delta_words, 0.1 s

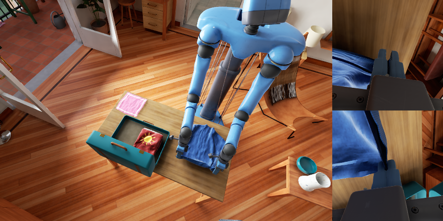R 141 1223 371, -13 90 -42, -35 -44 -83, 3. L 391 1222 265, -20 90 -39, -35 -44 -83, 8. Base. Camera 1310, 4 85 53, 100 -4 0

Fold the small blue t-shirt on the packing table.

R left 5 down 18 near 9 tipaway 2 tipright 1 open 3 L left 4 down 17 near 10 tipaway 2 tipright 1 close 2 B500500500
